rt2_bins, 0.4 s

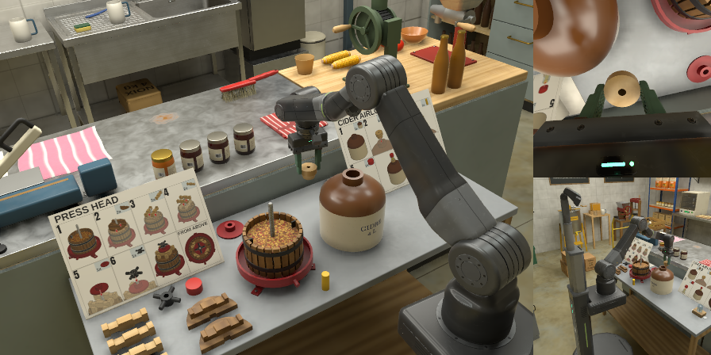R 711 62 971, 0 0 -100, 11 99 0, 50. Base. Camera -474 692 1828, 77 -32 -55, -42 -90 -7

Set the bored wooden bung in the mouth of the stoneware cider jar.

0 84 96 175 128 128 128 161 128 128 128
